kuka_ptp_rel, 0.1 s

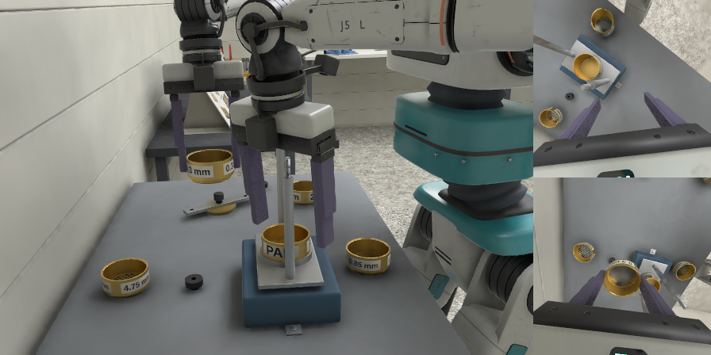R joints 106 7 -104 67 -66 77 -29, 532 24 215, 2 17 -99, -100 7 0, 78. L joints 104 51 -101 98 105 -89 80, 453 251 191, -9 -6 -99, -56 83 0, 102. Torso joints 362. Base. Camera 612 837 473, -20 -92 -34, -97 23 -4

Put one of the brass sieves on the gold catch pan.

R: PTP_REL {A1 0.15, A2 -3.14, A3 1.08, A4 -2.05, A5 0.25, A6 1.19, A7 -2.35}
R: GRIP(68.0)
L: PTP_REL {A1 -0.05, A2 1.30, A3 0.44, A4 -2.75, A5 0.80, A6 -1.98, A7 -3.71}
